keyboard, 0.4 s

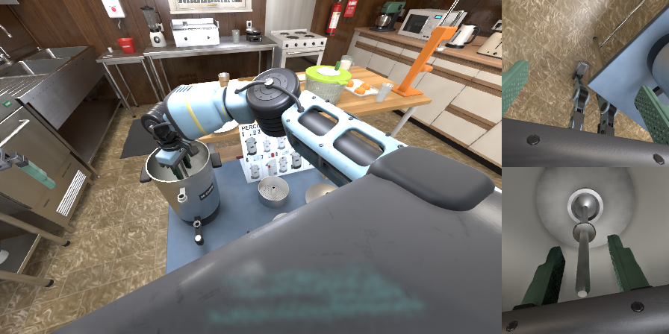R -237 448 392, 0 100 1, -25 1 -97, 45. L -507 308 191, 1 100 -1, 71 0 70, 110. Base. Head -27 47. Camera 718, 0 74 68, 100 0 0

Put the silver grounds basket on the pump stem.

R> r49 s1
